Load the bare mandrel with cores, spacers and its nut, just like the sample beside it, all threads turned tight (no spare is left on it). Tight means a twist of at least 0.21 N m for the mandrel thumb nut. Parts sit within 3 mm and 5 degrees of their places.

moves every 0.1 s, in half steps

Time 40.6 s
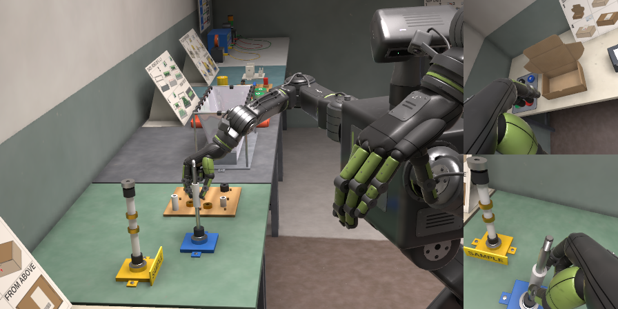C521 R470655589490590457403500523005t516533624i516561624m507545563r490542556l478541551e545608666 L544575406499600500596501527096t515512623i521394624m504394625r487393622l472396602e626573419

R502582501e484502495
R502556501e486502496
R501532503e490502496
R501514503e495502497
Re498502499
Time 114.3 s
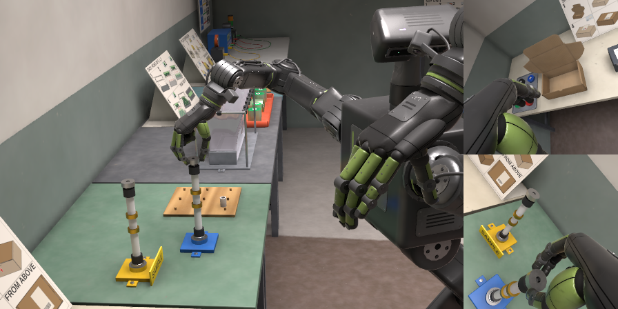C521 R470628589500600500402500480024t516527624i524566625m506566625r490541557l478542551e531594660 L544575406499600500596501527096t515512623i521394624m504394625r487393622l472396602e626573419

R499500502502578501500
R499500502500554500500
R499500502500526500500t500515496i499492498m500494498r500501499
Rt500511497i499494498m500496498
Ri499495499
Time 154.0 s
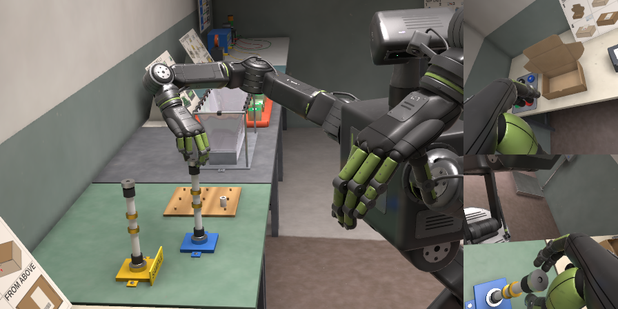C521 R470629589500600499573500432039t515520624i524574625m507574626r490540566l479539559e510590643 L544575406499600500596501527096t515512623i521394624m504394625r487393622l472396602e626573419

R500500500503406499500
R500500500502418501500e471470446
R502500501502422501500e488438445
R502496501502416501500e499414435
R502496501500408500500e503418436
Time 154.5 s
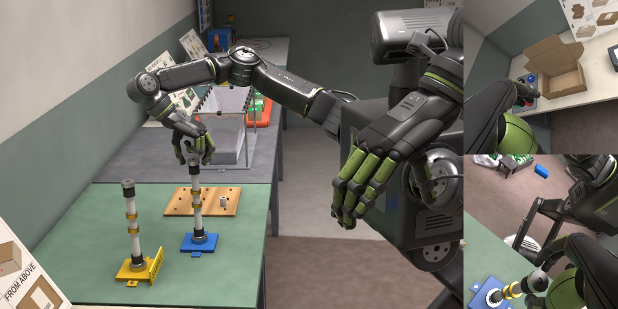C521 R470629589500600500600500507039t515520624i524574625m507574626r490540566l479539559e503577627 L544575406499600500596501527096t515512623i521394624m504394625r487393622l472396602e626573419

R501498503500418500500e506446454
R501498503500436500500e505470474
R501500503500466500500
hold
hold
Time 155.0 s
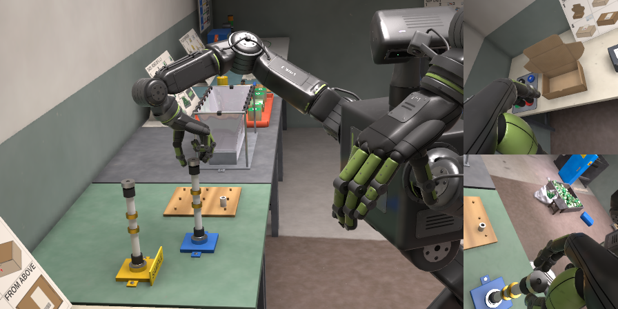C521 R470629589500600500585500552039t515520624i524574625m507574626r490540566l479539559e504569620 L544575406499600500596501527096t515512623i521394624m504394625r487393622l472396602e626573419

R501498503500500500500
Rt500505500i500495500m500493499
R501498503500504500500t500511500i500489500m500487499
R501498503500508500500t500511500i500489500m500488500
R501500503500516500500t500501500i500501500m500501500
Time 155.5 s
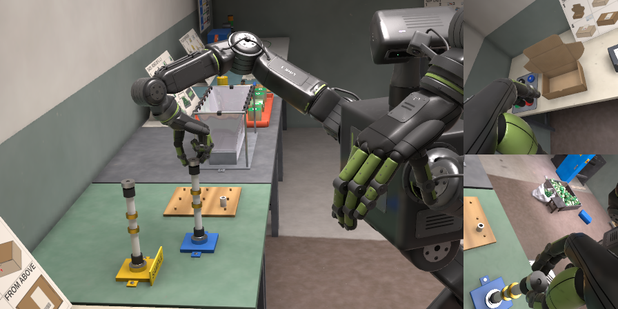C521 R470629589500600501588499548026t514524625i524565625m507566626r490540566l479539559e504569620 L544575406499600500596501527096t515512623i521394624m504394625r487393622l472396602e626573419

R501500503499528502500t502511497i499500499m499497498r500500498l500500499
R502502501499558502500t503523492i498495497m499492495r500500497l501500497e497530527
R501500503500592500500t504528490i498489496m499488494e498550548
R502500504498610499500t503525491r500500497l501501497e508554565
R504500505500612500500t503526491i499486497m500485495r500500497e523548572
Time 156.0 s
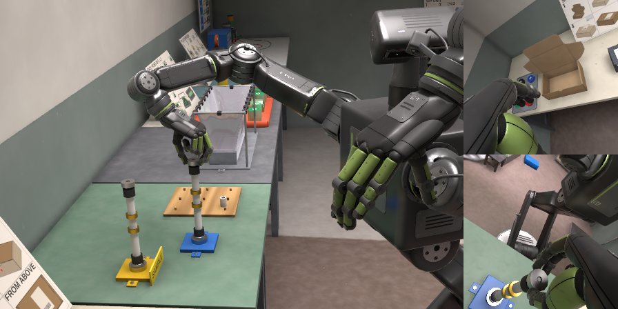C521 R469629589500600500599500488024t515528624i523567624m506567624r490540563l479539556e504578629 L543575406499600500596501527096t515512623i521394624m504394625r487393622l472396602e626573419

R504498505500612500500l500500498e536546578
R502498504500610500500r500500497l500500498e545550581
R502500504498598499500l500500498
R501500503498586499500
R501500503500580500500t504527490m499485494r500501497l500501498
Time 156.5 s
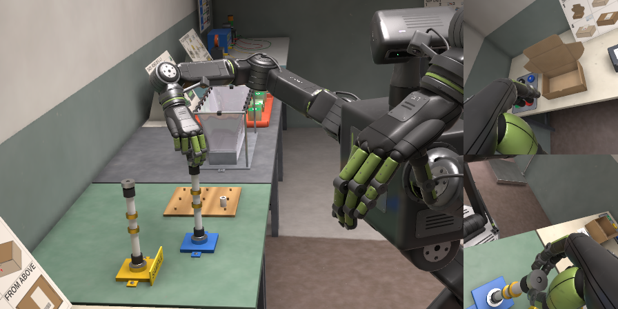C521 R470629589501600500549500413024t514528624i525565625m507567625r490540559l479540553e516588648 L544575406499600500596501527096t515512623i521394624m504394625r487393622l472396602e626573419

R501500503502582501500
R501500503502580501500
R501500503499578502500
R501500503499580502500i497487496r499501499l500501499
R501502503500580500500e544524528
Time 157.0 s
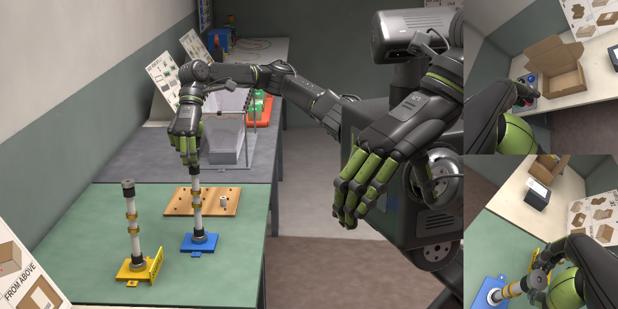C521 R470629589500600500469500405023t514528624i524566625m506567625r490542556l478541551e529596659 L544575406499600500596501527096t515512623i521394624m504394625r487393622l472396602e626573419

R499502502502580501500
R498500503502578501500
R498502503502580501500
R498502503502580501500
R498502503501580498500
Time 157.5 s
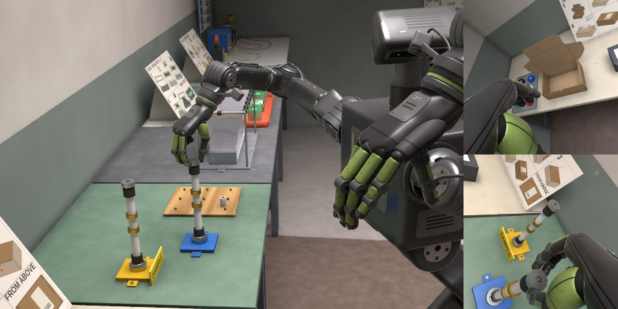C521 R470629589500600500417500444024t516528624i524566625m506566625r490542556l478542551e534599662 L544575406499600500596501527096t515512623i521394624m504394625r487393622l472396602e626573419

R498502503501580498500
R498502503503578499500
R499502502503576499500
R498502503502566501500
R498500503500550500500
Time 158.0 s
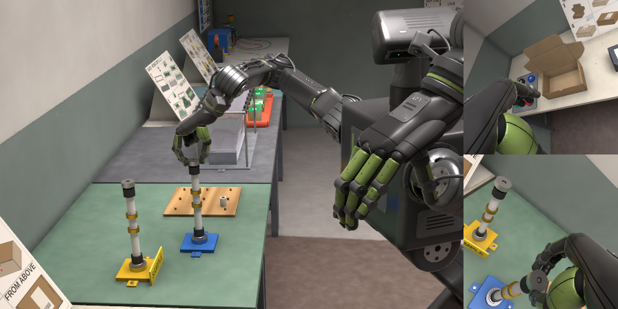C521 R470629588499600500401499514024t511527624i524565625m507567625r490542556l478542551e527590656 L544576405499600500596501527096t515512623i521394624m504394625r487393622l472396602e626573419

R498500506501528498500
R500500504500494500500t509527491r500501500
hold
hold
hold
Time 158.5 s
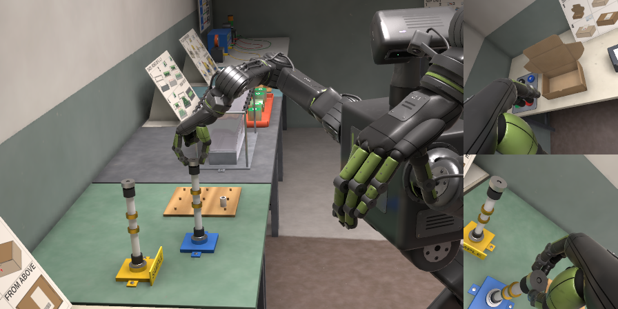C521 R470629588499600499401499515024t513527624i524565625m507567625r490543556l478542551e526589655 L544575406499600500596501527096t515512623i521394624m504394625r487393622l472396602e626573419

hold
R498500506501498498500t505521493i498491497m499489495
R497500508500494496500t502507498i499497499m500496498
R497500508499490497500t499499500i500501500m500501500
R498500506500482500500t499497500i500503500m500504500
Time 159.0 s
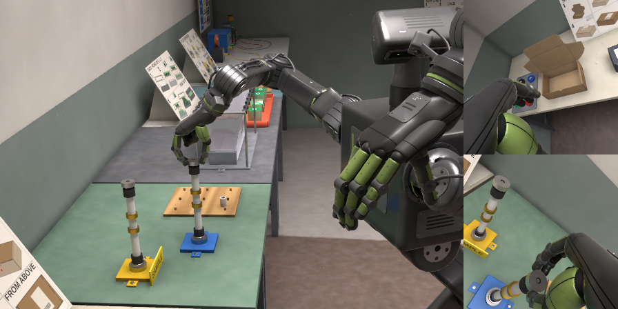C521 R470629589500600500400500509028t514524624i524566625m507567625r490543556l478542551e527590656 L544575405499600500596501527096t515512623i521394624m504394625r487393622l472396602e626573419

R500500504500456500500t499496500i500505500m500506501
R501500503498430499500t500494500i500509500m500507500r500499502l500498504
R499500502498420499500t501495500i500507500r500498506l500499503
R500500500498418499500t501498500i500504500m499502500r500499504l501498506
R500498500497416501500l501500503
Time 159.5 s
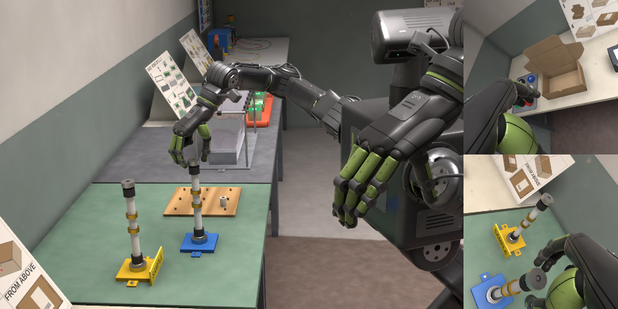C521 R470629589501600501412501453041t514519624i524575625m507574625r490541561l478540555e533599661 L544575406499600500596501527096t515512623i521394624m504394625r487393622l472396602e626573419

R499498502497420501500r500500502l500500503
R499498502497436501500l500500502
R498498499499456502500r500500502
R498498499499476502500r500500502
Rr500500502l501500501
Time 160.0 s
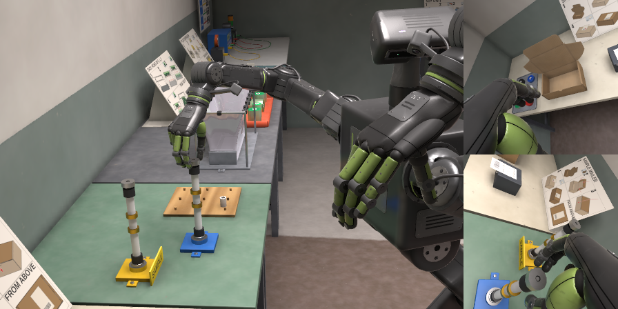C521 R470629589500600500446500416041t514519624i524575625m506574625r490541564l478540558e533600661 L544575406499600500596501527096t515512623i521394624m504394625r487393622l472396602e626573419

Rt501500500r500500502
hold
Rt501505500i500495500m500494500r500499502l500499501
Rt500511500i500489500m500488500r500499501
Rt500511500i500489500m500488500
Rt500510500i500490500m500495500
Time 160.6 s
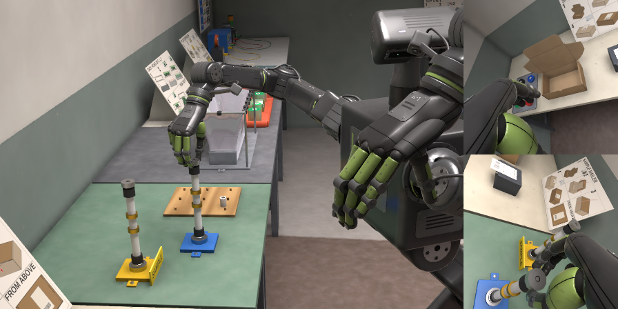C521 R469629589500600499446499416026t515526625i524567626m506566626r490540566l479539560e533600661 L544575406499600500596501527096t515512623i521394624m504394625r487393622l472396602e626573419

Rt501504499i499498499m500497498l500501499
Rt502516495i498494498m500493496r500500497l501501498
Rt503526490i498488496m500487494l501500497
Rt503526490i498487495r500500497l501500497
R502500501500502500500t503528490i498483495m499484494r500500497
R503498499501512498500t503527490r500500497l501500498
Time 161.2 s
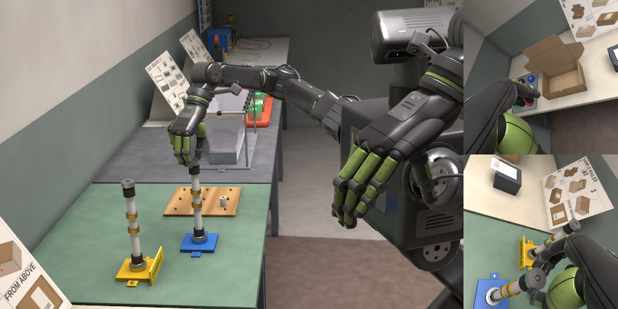C521 R469629589500600499446499416023t515529624i524568625m506566625r490540562l479539556e533600661 L544575406499600500596501527096t515512623i521394624m504394625r487393622l472396602e626573419

R503498499503522499500r500500497l500500498
R503498499502528501500t505527490r500500497l500500498
R503498499500528500500e508496503
R502500501500528500500t508527490i497485495r500501498l500501498
R500500500500528500500
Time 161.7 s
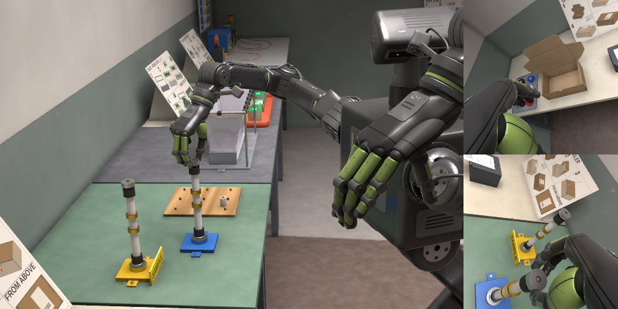C521 R470629589500600500430500429022t511528624i525566625m506565625r490540559l479539554e534600662 L544575406499600500596501527096t515512623i521394624m504394625r487393622l472396602e626573419

R500498500500530500500t510528489r500501498l500501498
R499498502501528498500
R499500502502522501500
R498500503502514501500t512528490m500483493r499502499l500501499
R498498503500512500500
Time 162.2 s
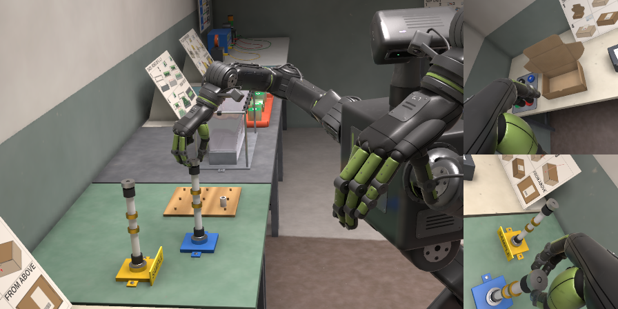C521 R470629589500600500415500447022t510528623i525565625m506566626r490541556l478541551e534600662 L544575406499600500596501527096t515512623i521394624m504394625r487393622l472396602e626573419

R498500503501510498500
R498500503500510500500t513529490
R499500502500512500500
R499500502500512500500t514529489
R499500502501510498500
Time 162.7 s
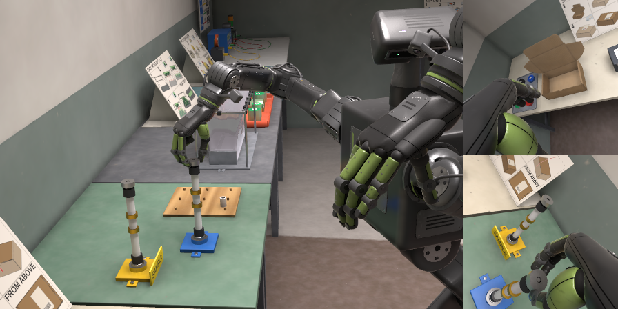C521 R470629589500600500411500455023t512528624i525565625m507566626r490542556l478542551e533599661 L544575406499600500596501527096t515512623i521394624m504394625r487393622l472396602e626573419

R498500503501510498500
R499500502500498500500
R500500500499494502500
hold
Rt512530488
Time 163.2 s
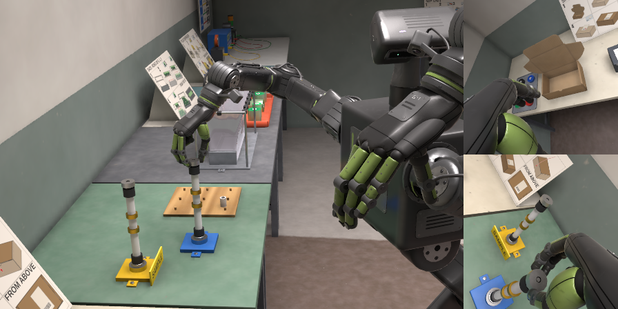C521 R470629589499600500411499454023t514528624i525565625m507566626r490542556l478542551e533599661 L544575406499600500596501527096t515512623i521394624m504394625r487393622l472396602e626573419

hold
Rt507517495i498492498m499491497
R500498500t500502500i500499500m500499500
R499496502t499498500i500502500m500502500
R499496502t500496500i500504500m500504500
R500490500t501492499i500509499m500509499r500499502l500499501
R500476500t502482500i501519500m500518499r500499504l500499504
